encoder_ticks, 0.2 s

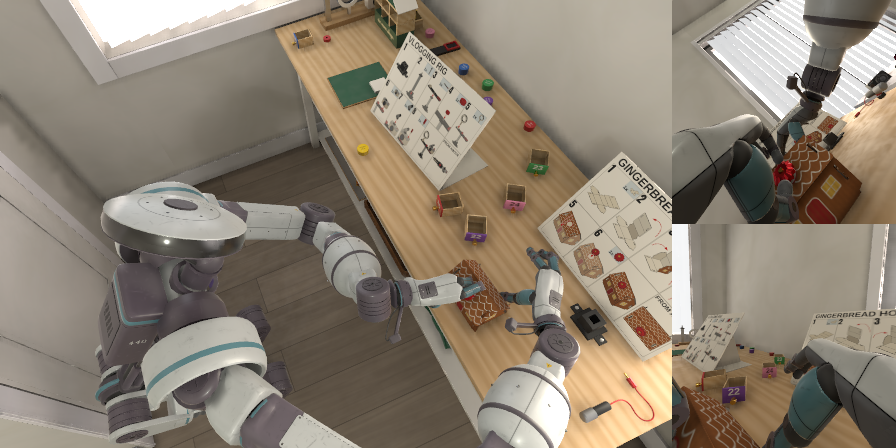R joints -39 120 62 87 -2 27 124, 878 -253 843, 8 68 -73, 82 37 43, 115, tips 21 -10 153, 30 125 155, 6 125 154. L joints 88 4 -66 115 -24 -85 44, 731 -235 859, 74 -1 -67, -63 33 -71, 18, tips 25 -31 133, 25 -83 136, 9 -56 79. Torso joints 221. Base. Camera 330 -528 1915, 15 50 -85, 90 -42 -9
1606,3417,2758,3043,2031,2360,3456,115,21,-10,153,30,125,155,6,125,154,3045,2098,1296,3360,1773,1084,2552,18,25,-31,133,25,-83,136,9,-56,79,221,0,0,2048

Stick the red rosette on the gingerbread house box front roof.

1606,3417,2759,3043,2031,2360,3455,115,21,-10,153,30,125,155,6,125,155,3048,2102,1292,3357,1774,1089,2560,3,24,-36,132,27,-72,131,9,-56,79,221,0,0,2048
